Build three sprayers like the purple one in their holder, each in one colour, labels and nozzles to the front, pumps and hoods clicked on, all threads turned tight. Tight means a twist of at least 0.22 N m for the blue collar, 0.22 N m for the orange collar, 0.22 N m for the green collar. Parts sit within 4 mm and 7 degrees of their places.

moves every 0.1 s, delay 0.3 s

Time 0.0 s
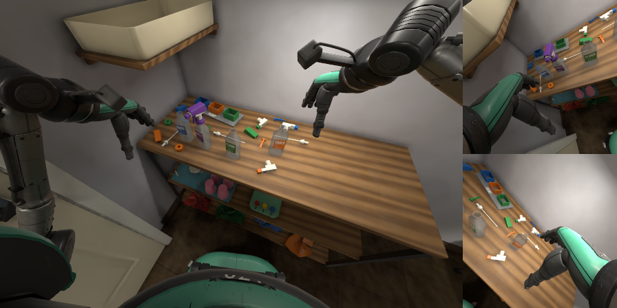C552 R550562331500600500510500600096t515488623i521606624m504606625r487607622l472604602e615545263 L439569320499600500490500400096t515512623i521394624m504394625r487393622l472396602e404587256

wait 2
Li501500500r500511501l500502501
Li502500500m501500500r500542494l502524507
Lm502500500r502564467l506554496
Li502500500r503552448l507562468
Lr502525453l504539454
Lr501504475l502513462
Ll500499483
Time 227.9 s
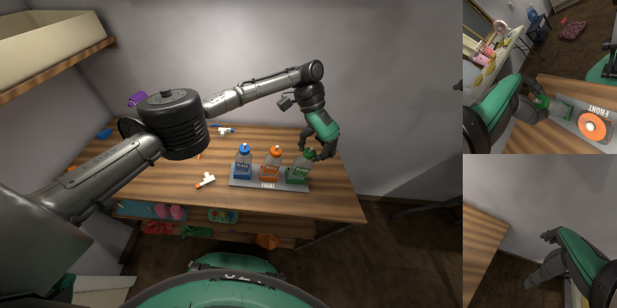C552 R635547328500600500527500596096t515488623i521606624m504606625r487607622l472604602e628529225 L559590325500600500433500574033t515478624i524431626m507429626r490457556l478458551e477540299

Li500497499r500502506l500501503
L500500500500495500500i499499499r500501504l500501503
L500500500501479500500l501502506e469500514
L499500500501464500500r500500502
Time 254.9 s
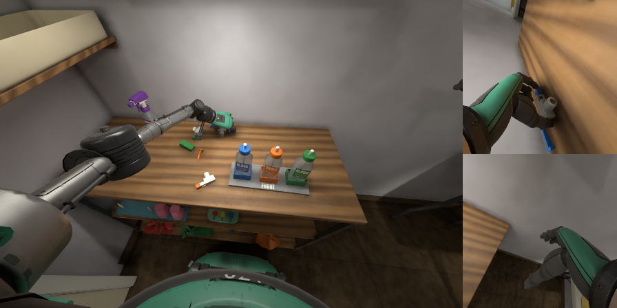C552 R635547328500600500527500596096t515488623i521606624m504606625r487607622l472604602e628529225 L492630394505586550400500510051t515500625i515412626m506456568r490460560l479460554e440560301

L498469497m500499497l500499498
L496463491499500501500
L493466484r500499499
L490475477498501501500
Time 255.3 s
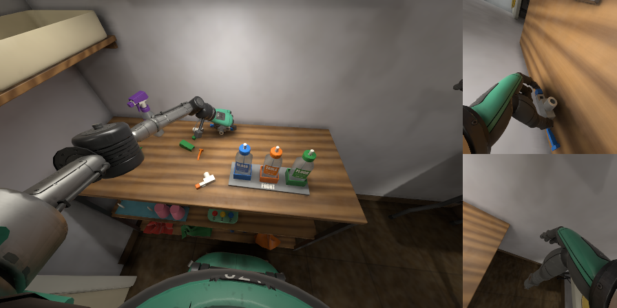C552 R635547328500600500527500596096t515488623i521606624m504606625r487607622l472604602e628529225 L492625394505586550401500510051t515500625i516412626m506456565r490460557l479460552e437558301

L482485468497502502500
L472491457497504502500r500498499l500499500e449486481
L460498450498506502500e443489471
L451505449498509501500e446495464
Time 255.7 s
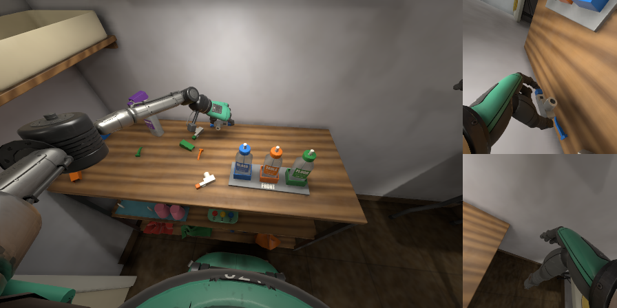C552 R635547328500600500527500596096t515488623i521606624m504606625r487607622l472604602e628529225 L488613387504587549401498511052t515500625i516412626m506455563r490459556l478459551e422552300

L446511452499511500500e453499461
L444515456500513499500e459500460
L443517459500515498500e466500461
L442518462500516497500
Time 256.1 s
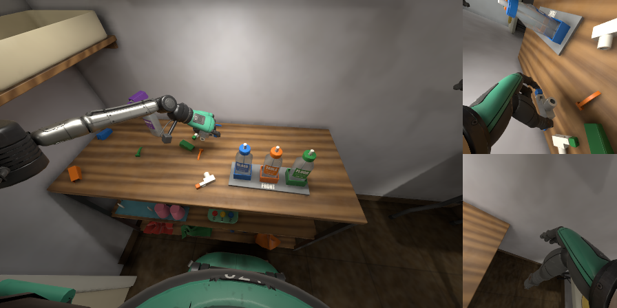C552 R635547328500600500526500596096t515488623i521606624m504606625r487607622l472604602e629529225 L469613365507588547402496522052t515500625i516412626m506455563r490457556l478458551e396547285

L448518467501516497500
L460517475501514497500
L476512485501510498500
L490506495
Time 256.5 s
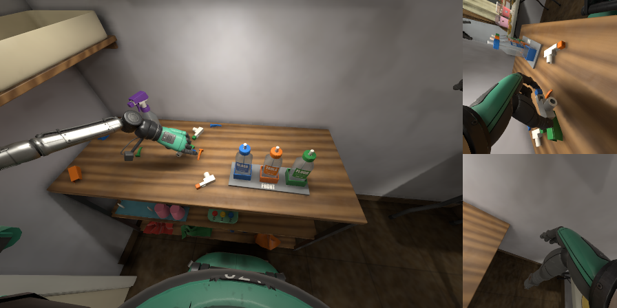C552 R635547328500600500527500596096t515488623i521606624m504606625r487607622l472604602e628529225 L447620349519587545409499542052t515500625i516412626m506455563r490457556l478458551e384547270

hold
hold
hold
L499507499499500500500t502482501i500517499
